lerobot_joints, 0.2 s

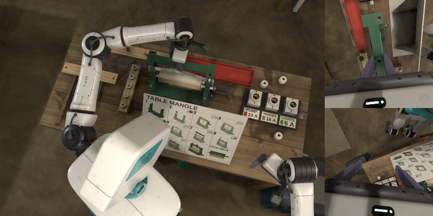R joints 128 60 -97 103 -65 110 -133, 394 -310 1149, 0 0 -100, 0 100 0, 128. L joints 109 36 -99 78 -75 96 -19, 535 222 1054, -1 0 -100, -87 -50 1, 32. Torso joints 369. Base. Camera 94 -146 2214, 21 24 -95, 70 -71 -3
{"right_j1.pos": 127.6, "right_j2.pos": 59.8, "right_j3.pos": -97.0, "right_j4.pos": 103.0, "right_j5.pos": -65.1, "right_j6.pos": 110.3, "right_j7.pos": -133.4, "right_grip.pos": 100, "left_j1.pos": 109.4, "left_j2.pos": 35.6, "left_j3.pos": -98.9, "left_j4.pos": 77.6, "left_j5.pos": -74.9, "left_j6.pos": 96.1, "left_j7.pos": -18.6, "left_grip.pos": 25, "t1.pos": 368.5, "forward.pos": 0.0, "left.pos": 0.0, "turn_left.pos": 0.0}

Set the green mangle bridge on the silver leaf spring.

{"right_j1.pos": 127.7, "right_j2.pos": 60.0, "right_j3.pos": -96.9, "right_j4.pos": 103.1, "right_j5.pos": -65.0, "right_j6.pos": 110.5, "right_j7.pos": -133.4, "right_grip.pos": 100, "left_j1.pos": 108.7, "left_j2.pos": 35.6, "left_j3.pos": -99.4, "left_j4.pos": 77.9, "left_j5.pos": -75.5, "left_j6.pos": 94.8, "left_j7.pos": -18.4, "left_grip.pos": 0, "t1.pos": 368.0, "forward.pos": 0.0, "left.pos": 0.0, "turn_left.pos": 0.0}
